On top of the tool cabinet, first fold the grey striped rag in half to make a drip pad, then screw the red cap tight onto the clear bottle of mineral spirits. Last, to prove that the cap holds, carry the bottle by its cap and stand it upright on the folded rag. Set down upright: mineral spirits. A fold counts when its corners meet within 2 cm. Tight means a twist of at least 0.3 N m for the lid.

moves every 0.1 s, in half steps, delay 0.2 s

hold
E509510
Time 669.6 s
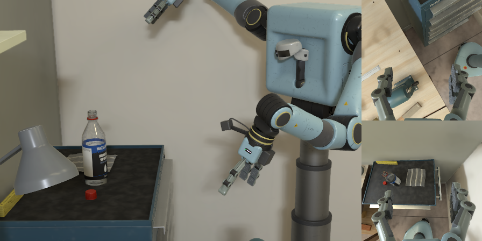C516 R470561782433574493497506600104e530536860 L532645604461590517555509583104e609623644

E531533
E555559
E569574
L500500500 E561566
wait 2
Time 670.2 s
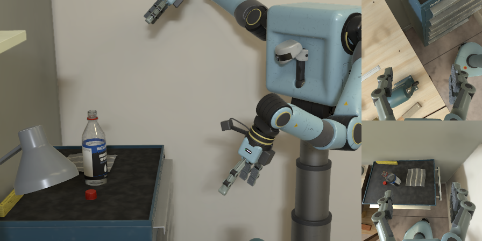C516 R470561782433574493497506600104e530536860 L532645604461590517555509583104e609623644

R502498500
hold
hold
hold
hold
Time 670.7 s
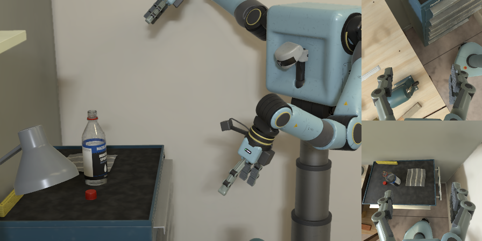C516 R470561782433574493497506600104e530535860 L532645604461590517555509583104e609623644

R477516494493506502500
R454534488485512502496
R432556483477518502500
R423566484474522504494
R427572485472528503500e443624473
R435572489473530501500e463602474 L502498500
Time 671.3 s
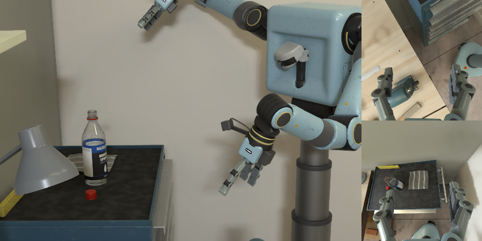C516 R462567780432572492504515599100e522546859 L532645604461590517555509583104e609623644

R444572494473530501500e472590474
R449574499475532500495e479602470
R454576501476532498500e482608464
R458574502478532496497e489606462
R464576503478534496500
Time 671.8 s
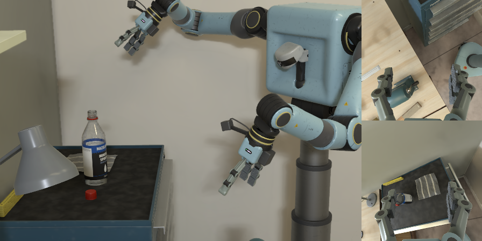C516 R446585778429570493527537589091e512573852 L532645604461590517555509583104e609623644

R467576506479534495497
R472578505481534493500
R476578504481536493496
R479578501482536491500
R482578499484534490496
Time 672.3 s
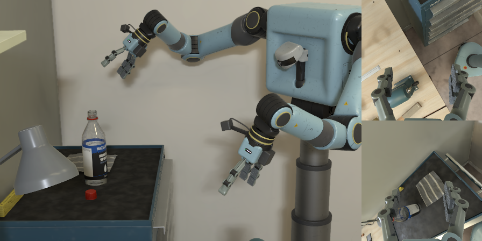C516 R437605778432573499552550569085e510597842 L532645604461590517555509583104e609623644

R483576496485534488500
R484576490483534485495
R484574481484532483500
R484570473484530483493
R482564464482528481500
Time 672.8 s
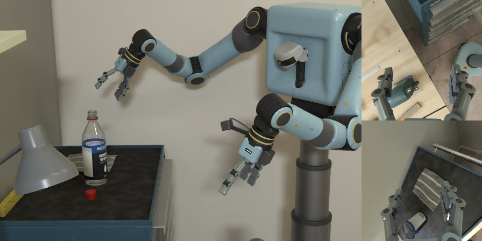C516 R432625778440580507575552542071e512615827 L532645604461590517555509583104e609623644

R480558456481526477490
R480552449482522475500
R481550446480518472488
R488558451480516472500
R496570460483516471491
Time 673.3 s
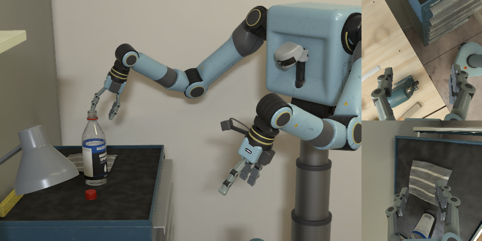C516 R427641768459591506590540515056e510622806 L532645604461590517555509583104e609623644

R512586476489516472500
R523592491494516476497
R530586504498514483500
R527566507501510488500
R517538504
